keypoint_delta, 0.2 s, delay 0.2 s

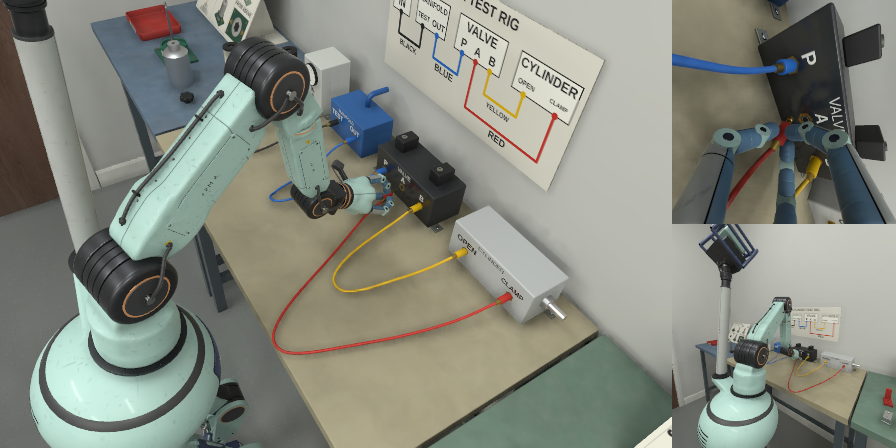R 141 886 931, 69 49 54, 72 -56 -41, 11, tips 0 -15 146, 9 5 144, -10 10 145. Base. Camera 924, 2 73 68, 100 -2 0

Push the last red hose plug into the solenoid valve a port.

R483495531545490441523495451t500508496i496498498m508492495 B500500500
